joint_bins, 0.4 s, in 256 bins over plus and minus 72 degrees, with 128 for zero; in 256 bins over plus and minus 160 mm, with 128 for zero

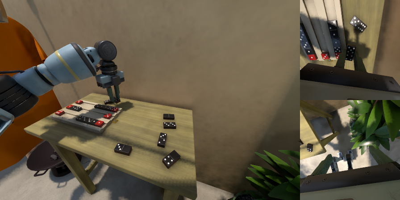R joints 161 43 -73 106 -61 115 -108, 484 -209 174, 0 0 -100, 0 -100 0, 110. L joints 146 48 -80 78 93 -108 -73, 647 359 61, 0 0 -100, 97 -24 0, 23. Torso joints 76. Base. Camera 313 35 296, 80 33 -50, 38 -92 0

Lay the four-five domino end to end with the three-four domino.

128 128 128 128 128 128 128 255 127 155 133 156 133 124 144 1 128 128 128 128
